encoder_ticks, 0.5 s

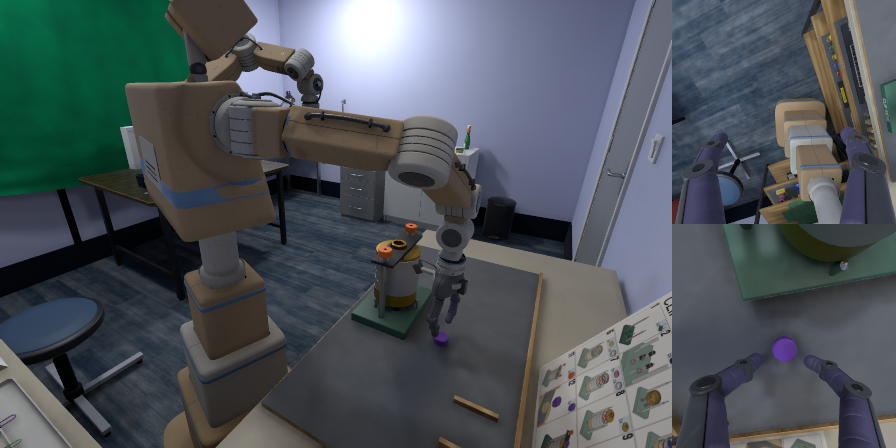R joints 87 61 -123 83 -54 2 104, 348 -499 69, 0 -1 -100, 99 16 0, 46, tips 0 -32 146, 0 31 147. L joints 129 10 -120 90 -68 38 -103, 411 148 353, 0 0 -100, 0 -100 0, 126, tips 0 75 146, 0 -74 147. Torso joints 602. Base. Camera -229 -866 590, 55 74 -38, 81 -59 0
3039,2745,648,2988,1433,2074,3229,46,0,-32,146,0,31,147,3513,2160,687,3071,1273,2478,881,126,0,75,146,0,-74,147,602,0,0,2048

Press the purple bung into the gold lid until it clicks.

2979,2716,651,2935,1485,2083,3218,47,0,-31,145,0,32,147,3513,2159,687,3071,1273,2478,881,126,0,75,146,0,-74,147,602,0,0,2048
